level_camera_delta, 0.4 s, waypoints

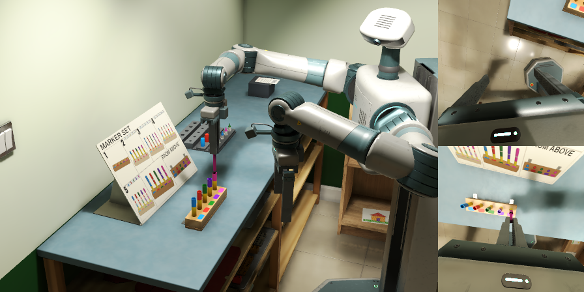R -19 842 1750, 0 100 0, 35 0 93, 8. L 159 755 1254, 0 100 0, -4 0 100, 128. Base. Camera 1836, 0 43 90, 100 0 0

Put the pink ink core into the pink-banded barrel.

R499525500500500500492 L500500500500500500500 B500500500
